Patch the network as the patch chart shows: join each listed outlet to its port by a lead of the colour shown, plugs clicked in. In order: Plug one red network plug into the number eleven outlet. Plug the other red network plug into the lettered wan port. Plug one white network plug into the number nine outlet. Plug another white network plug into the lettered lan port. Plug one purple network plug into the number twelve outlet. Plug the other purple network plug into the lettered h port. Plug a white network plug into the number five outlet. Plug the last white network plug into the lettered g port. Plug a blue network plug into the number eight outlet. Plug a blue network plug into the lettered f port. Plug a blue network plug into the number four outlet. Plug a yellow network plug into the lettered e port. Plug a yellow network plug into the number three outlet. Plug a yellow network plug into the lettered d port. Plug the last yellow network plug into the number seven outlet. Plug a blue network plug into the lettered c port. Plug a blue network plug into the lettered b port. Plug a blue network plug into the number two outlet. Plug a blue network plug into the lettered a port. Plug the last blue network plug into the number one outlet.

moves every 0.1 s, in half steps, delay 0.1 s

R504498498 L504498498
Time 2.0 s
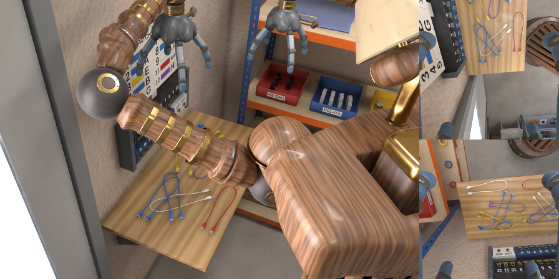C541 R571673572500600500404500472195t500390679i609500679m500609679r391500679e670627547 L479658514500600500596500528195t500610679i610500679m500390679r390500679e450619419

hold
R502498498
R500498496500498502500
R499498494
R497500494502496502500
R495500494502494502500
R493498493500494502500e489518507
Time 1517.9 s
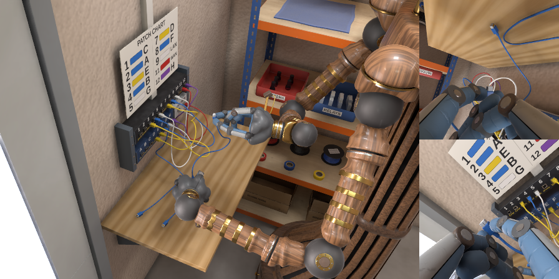C541 R517699503403503526503600499000t500521647i514501681m500475604r486501681e600744577 L498770495505554584452575455000t500467616i507490677m500508648r483501682e591732396

L524544500492500475500
L520548502492500479500e481504514
L516552501492502481500
L516552503494502482500
L514546503495502484500
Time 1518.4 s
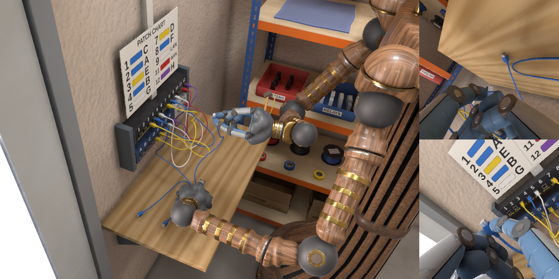C541 R517699503403503526503600499000t500521647i514501681m500476604r486501681e600744577 L504785494519557580471581449000t500467616i507490677m500508648r483501682e587732397

L512536503495502488500
L508524503495500492500
L506516501497500494500
L504508500498500498500
L504500502498500500500
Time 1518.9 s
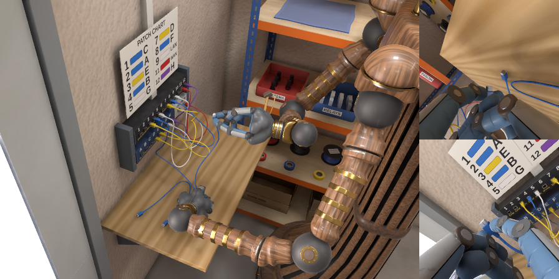C541 R517699503403503526503600499000t500521647i514501681m500476604r486501681e600744577 L506793494525557578479582447000t500467617i507490677m500508648r483501682e584732400

hold
L502498502
R502498502
R500494500
R496488498
R492482497500498502500
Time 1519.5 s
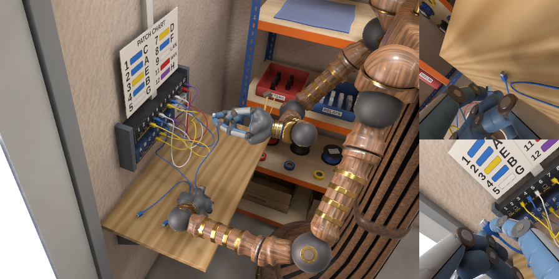C541 R517698503403503526503600499000t500521647i514501681m500476604r486501681e600743577 L506793494525558578478582446000t500467616i507490677m500508648r483501682e584732400

R490476495
R485468493500498502500
R481464492
R479462492502496502500
R481462492
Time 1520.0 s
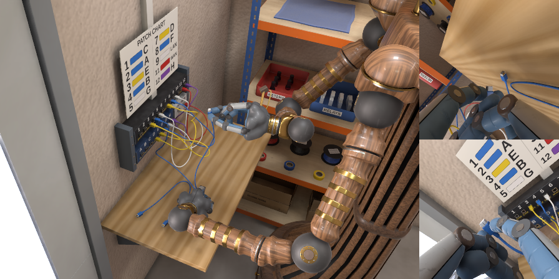C541 R513692501403502524502600499000t500521647i514501681m500476604r486501681e594739574 L506793494525558578478582446000t500467617i507490677m500508648r483501682e584732400

R483468493500498502500
R487472493500498502500
R492480495
R496484498500498502500
hold
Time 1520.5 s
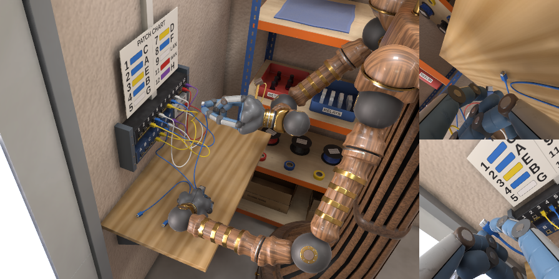C541 R507684498403501523501600500000t500521647i514501681m500476604r486501681e589734573 L506793494525558578478582446000t500467616i507490677m500508648r483501682e584732400

hold
R504498502
hold
hold
L502502502
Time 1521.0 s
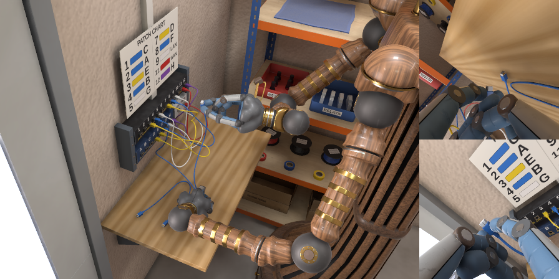C541 R507683498402500522500600500000t500521647i514501681m500476605r486501681e588733573 L506793494525558578478582446000t500467617i507490677m500508648r483501682e584732400

L502508502
L502516502498498498500
L502522502
L504526502498498498500
L504526502496498498500
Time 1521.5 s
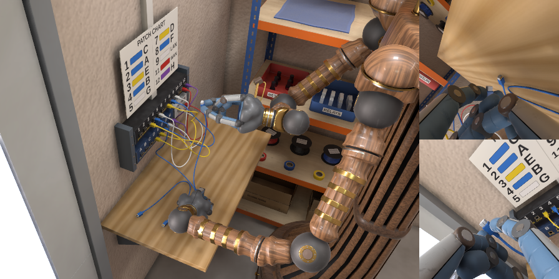C541 R507683498402500522500600500000t500521647i514501681m500476604r486501681e588733573 L506796494525558578480581446000t500466616i507490677m500508648r483501682e583733401

L502526500
L502524500496498500500
L502516502
L502510502
hold
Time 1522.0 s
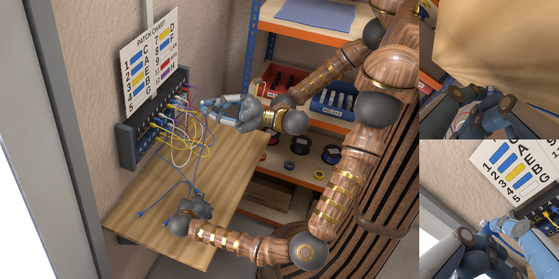C541 R507683498402500522500600500000t500521647i514501681m500476605r486501681e588733573 L506804495524560576481580443000t500467616i507490677m500508648r483501682e583734403

hold
hold
hold
L502498502500500498500i508500501r492497501
Lt500499503r492496501
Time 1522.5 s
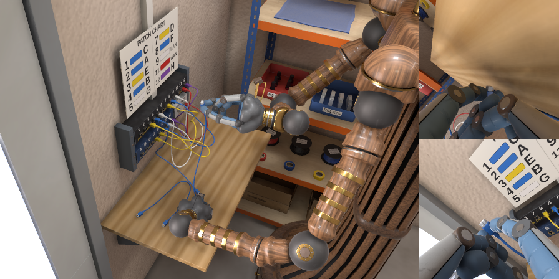C541 R507683498402500522500600500000t500521647i514501681m500476604r486501681e588733573 L506805495524560576481580443000t500467617i507490677m500508648r483501682e583734403

Lr492495501
Li508503501r492499500
Lt500499504i508506501r494502500
Li508508501r498503499
Lt500499505i505506500r503502497
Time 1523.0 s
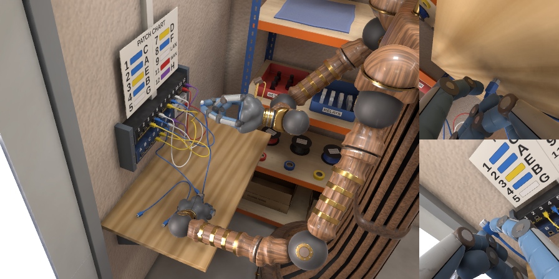C541 R507683498402500522500600500000t500521647i514501681m500476605r486501681e588733573 L506805495525560576482580443000t500467616i517492678m500508648r473498683e582734403

Lt500499506i502504500r505501497
Li501502500r504500497
hold
Lt500499503i500501500
hold
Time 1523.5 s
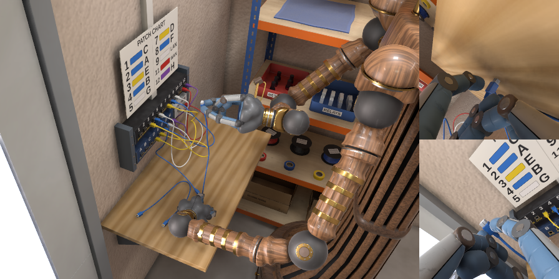C541 R507683498402500522500600500000t500521647i514501681m500476604r486501681e588733573 L506805495525560576482580443000t500467617i522499679m500508648r478500679e582734403

hold
Lt500499504
Lt500499505
hold
L502498504496496502500t500499506
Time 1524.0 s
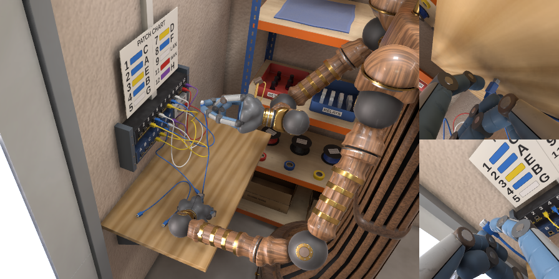C541 R507683498402500522500600500000t500521646i514501681m500476605r486501681e588733573 L506805495525560576482580443000t500467616i522500679m500508648r478500679e582734403

L505498506494494503500e512506499
L504498504492494503500
L504498504494494503500t500499503
L504498504496496502500
hold
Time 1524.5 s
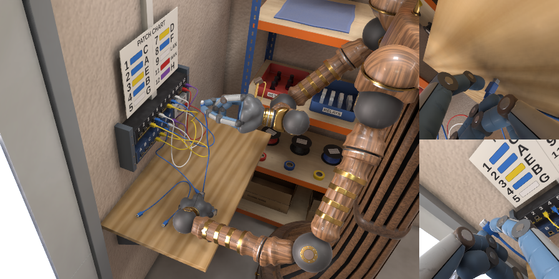C541 R507683498402500522500600500000t500521647i514501681m500476604r486501681e588733573 L507805495520564574483577438000t500467616i522500679m500508648r478500679e585734402

Lt500499504
Lt500499505
Li492500500r508500500
Lt500499506
hold
Li492500499r508500499
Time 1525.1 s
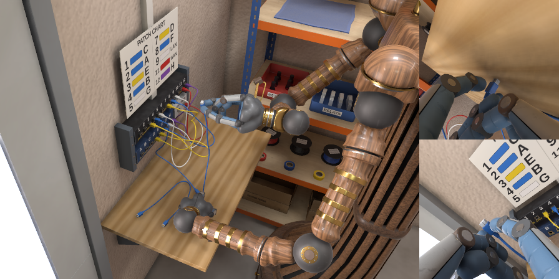C541 R507683498402500522500600500000t500521646i514501681m500476605r486501681e588733573 L507805496519564574483576438000t500466616i517500679m500508648r482500679e586734402

Lt500499503
Li492500499r508500499
Li492501499r508501499
Lt500499504
L502500502t500499505i488503495r512502495
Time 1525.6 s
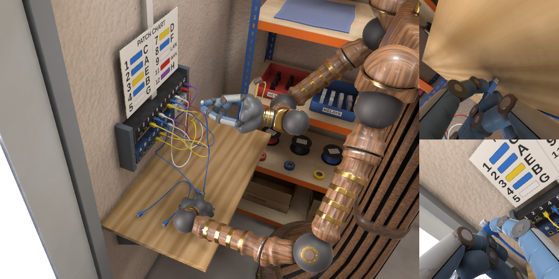C541 R507683498402500522500600500000t500521647i514501681m500476604r486501681e588733573 L507805495519564574483577438000t500467616i514499681m500508648r487499681e586734401

Li486503492r513503492
Li488504493r510504494
Lt500499506i490504494r508504495
hold
hold
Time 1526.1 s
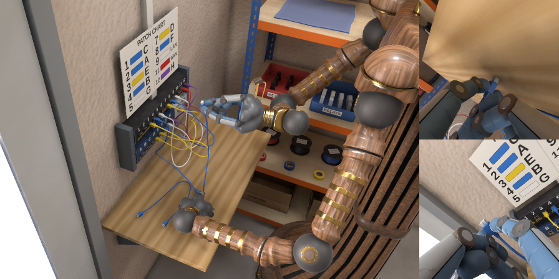C541 R507683498402500522500600500000t500521646i514501681m500476605r486501681e588733573 L507805495519564574483577438000t500467617i513501681m500507648r487501681e586734401

R506504503
R510508505
R515514507500502498500
R517520509
R521528510498502498500
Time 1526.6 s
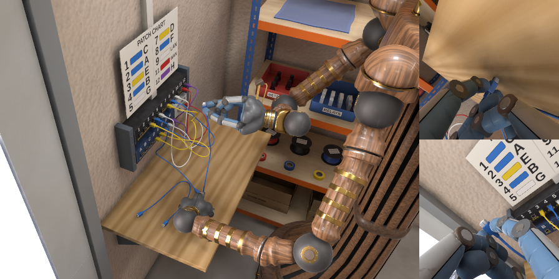C541 R509686499403501523501600500000t500521647i514501681m500476604r486501681e590735573 L507805495519564574483577438000t500466616i513501681m499507649r487501681e586734402

R525534512498504498500
R527534512e521516508
R525534512500502498500
R523530512498502498500
R519524510498504498500
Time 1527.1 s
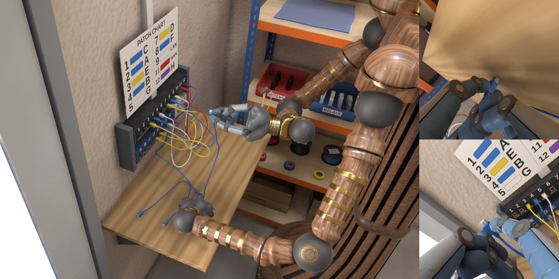C541 R514694502403503524503600499000t500521646i514501681m500476605r486501681e596740576 L507805495519564574483577438000t500466617i513501681m499507649r487501681e586734402

R515516507
R510510505
R506506503
hold
hold
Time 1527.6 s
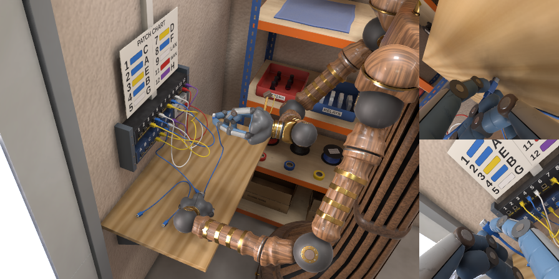C541 R517699503403504526503600498000t500521647i514501681m500476604r486501681e600743577 L507805495519564574483577438000t500466616i513501681m499507649r487501681e585734402

hold
L500496500500502502500
L500486498500504504500
L498474496501506508500
L497460492503508512500
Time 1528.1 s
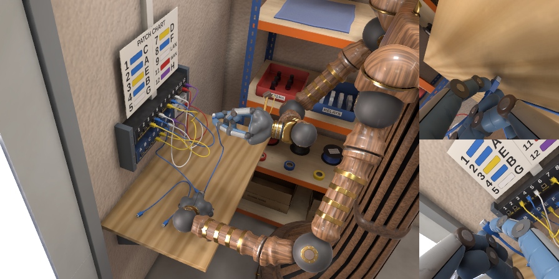C541 R517699503403504526503600498000t500521646i514501681m500476605r486501681e600743577 L506803495519564574481576439000t500466617i513504681m499507649r487504681e585734401

L495448492503510514500
L493438493503510516500
L492430495506508518500e505490486
L492426497508504517500
L492426501508502517500
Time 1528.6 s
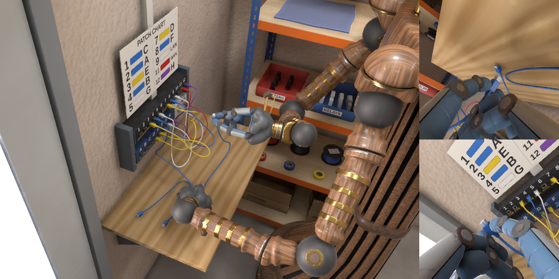C541 R517699503403504526503600498000t500521647i514501681m500476604r486501681e600743577 L503787493516564575465574443000t500466616i513504681m499507649r487504681e586730396

L490428501508502519500
R504498502 L486436501508502521500
L484446501510502523500
L480458506510504527500
L477466510511504531500
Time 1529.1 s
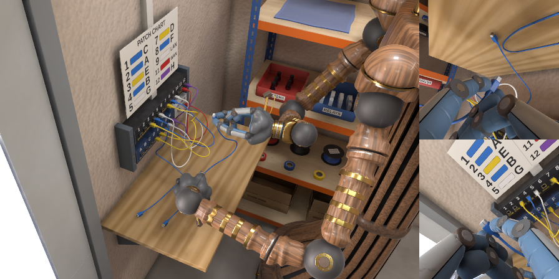C541 R517699503403504526503600498000t500521646i514501681m500476605r486501681e600743577 L499770493504561579448569450000t500466617i513504681m499507649r487504681e590728392

L475476510511504531500e516526519
L475482512511504533500
L473482512511504535500
L473482512511504535500
L475484510511502533500
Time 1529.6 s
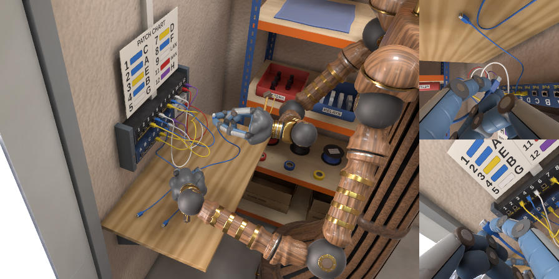C541 R517699503403504526503600498000t500521647i514501681m500476604r486501681e600743577 L490763496490551585426554459000t500466616i513504681m499507649r487504681e593734396

L475486510513500533500
L477488512513498533500
L479492514513496533500
L481494516513494533500
L481496518513494533500
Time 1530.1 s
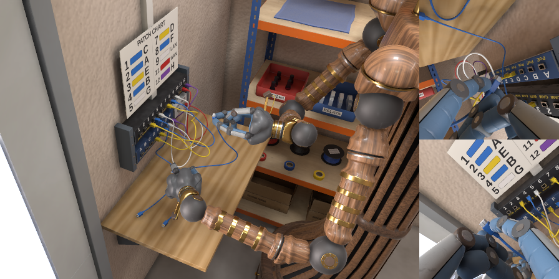C541 R517699503403504526503600498000t500521646i514501681m500476605r486501681e600743577 L482760499476536590413532464000t500466617i513504681m499507649r487504681e598742405

L481496516513492533500
L481498516513492533500
L481498518513492531500
L480498522513492529500
L476498526510490525500
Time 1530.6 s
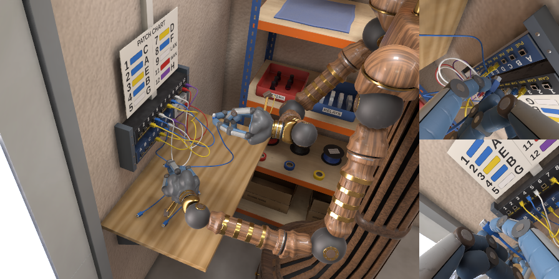C541 R517699503403504526503600498000t500521647i514501681m500476604r486501681e600743576 L476759504462515591409509460000t500466617i513504681m499507649r487504681e605752420

L475498530510490519500
L471498535507490515500
L469498539507490511500
L471498541505490508500
L475500540505490506500
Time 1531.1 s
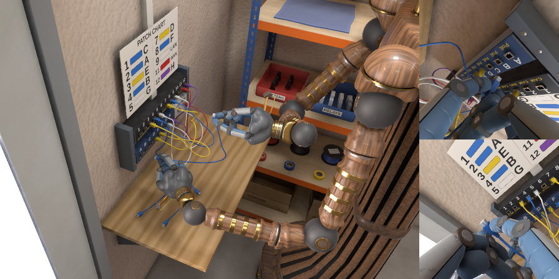C541 R517699503403504526503600498000t500521646i514501681m500476605r486501681e600743576 L467759513453501588412498453000t500466616i513504681m499507649r487504681e603757432

L484500542502492504500
L491500539
L499498536500498502500
L503500534
L507500532
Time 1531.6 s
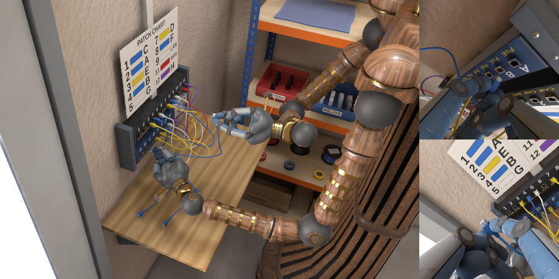C541 R517699503403504526503600498000t500521647i514501681m500476604r486501681e600743576 L463759523450498586414496449000t500466617i513504681m499507649r487504681e600758437

L507500530500498500500
L506500524
L508498519
L507498513
L505500510
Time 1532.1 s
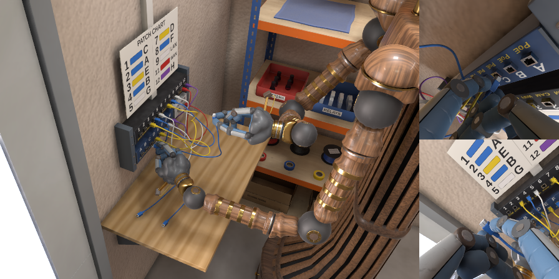C541 R517699503403504526503600498000t500521646i514501681m500476605r486501681e600743576 L463760530449498586414496449000t500466616i513504681m499507649r487504681e600758440

hold
hold
hold
L502498502502504498500
L502498504504506498500
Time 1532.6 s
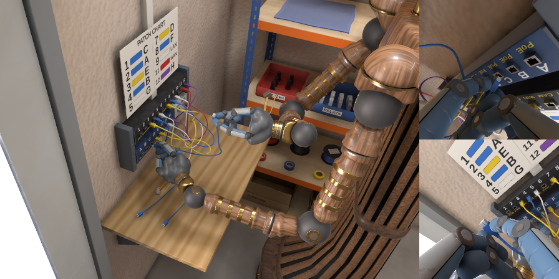C541 R517699503403504526503600498000t500521647i514501681m500476604r486501681e600743576 L463760530449498586414497449000t500466617i513504681m499507649r487504681e600759441

L500498502504506498500
L498498502
L500498502502502500500
hold
hold
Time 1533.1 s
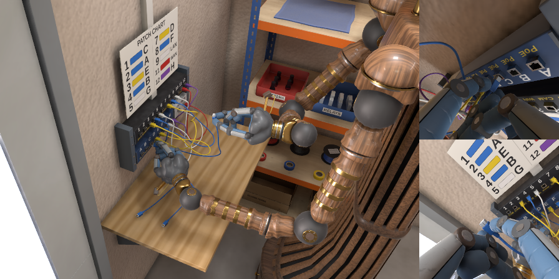C541 R517699503403504526503600498000t500521646i514501681m500476605r486501681e600743576 L463760531453496588412500453000t500466616i513504681m499507649r487504681e596757439

L504496502498500498500
L504496500498502496500
L504494500499504494500
L504494502499504492500
L502492502499502494500
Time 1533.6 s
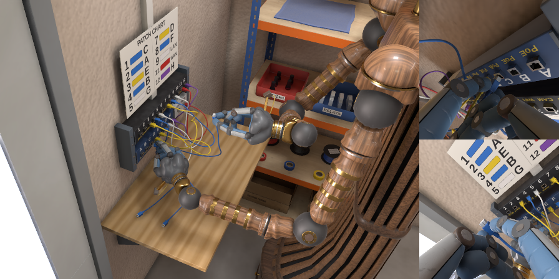C541 R517699503403504526503600498000t500521647i514501681m500476604r486501681e600743576 L463760531454499589411503454000t500466617i513504681m499507649r487504681e595756437

L502494500500502496500
hold
hold
hold
L502496502498502500500
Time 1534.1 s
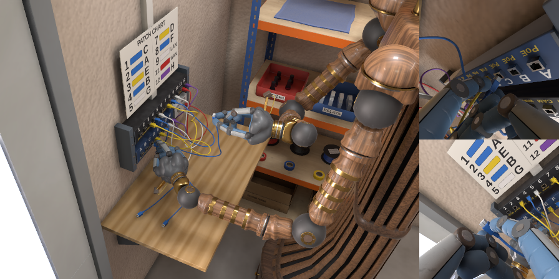C541 R517699503403504526503600498000t500521646i514501681m500476605r486501681e600743576 L463759531455500589411505455000t500466616i513504681m499507649r487504681e594755435

L500496502498504500500
L500496502499502494500
L500494502499500490500
hold
L500498500500500498500
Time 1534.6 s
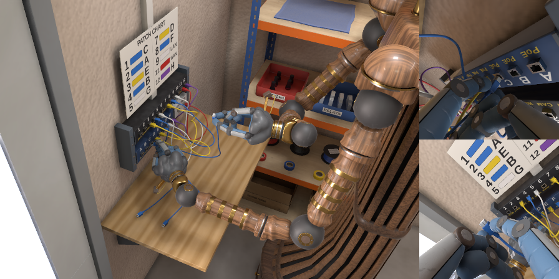C541 R517699503403504526503600498000t500521647i514501681m500476604r486501681e600743576 L462759531457503590410509457000t500466617i513504681m499507649r487503681e592754433

L500496502
hold
L502496502500500502500
L504496502500500504500
L504498504501500506500
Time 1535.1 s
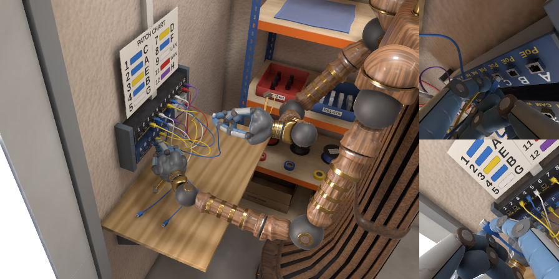C541 R517699503403504526503600498000t500521646i514501681m500476605r486501681e600743576 L462758531457503590410508457000t500466617i513503681m499507649r487503681e591753432

L505500506501500508500
L505500506501500506500
hold
hold
hold
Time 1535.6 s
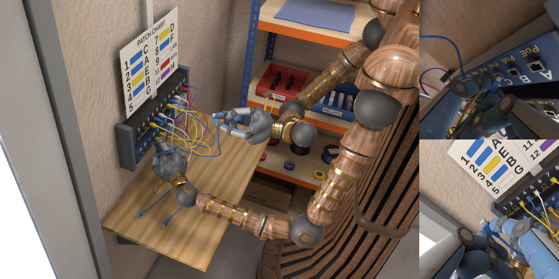C541 R517699503403504526503600498000t500521647i514501681m500475604r486501681e600743576 L462759532457501590410505457000t500466616i513504681m499507649r487504681e592754434

hold
hold
L504498504
hold
hold
hold
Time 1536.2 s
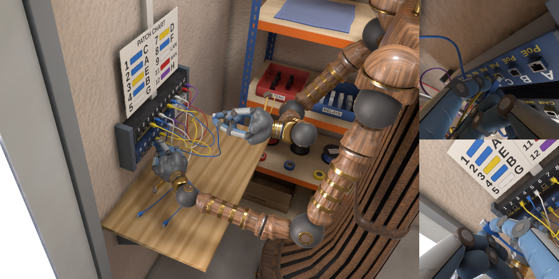C541 R517699503403504526503600498000t500521646i514501681m500476605r486501681e600743576 L463759532457501590410505457000t500466617i513504681m499507649r487504681e592754434

L502496502500504502500
L500498500500508504500
L498500498501512508500
L498500498503514510500
L498502498503514508500
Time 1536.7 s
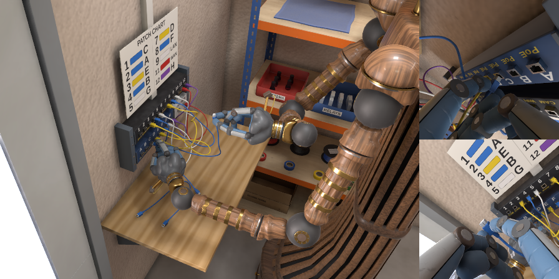C541 R517699503403504526503600498000t500521647i514501681m500476604r486501681e600743576 L462759532462499592408502462000t500466616i513504681m499507649r487504681e588753434

L498502498503512508500
L498500498501510508500
L498500498501510506500
L498500500500508504500
L496498500502504502500
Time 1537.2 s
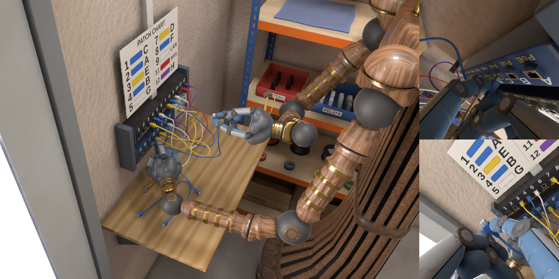C541 R517699503403504526503600498000t500521646i514501681m500476605r486501681e600743576 L462759531474494596404496473000t500466617i513503681m499507649r486503681e580749433

L498498502500502502500
L498500502500500502500
L496500502
hold
hold
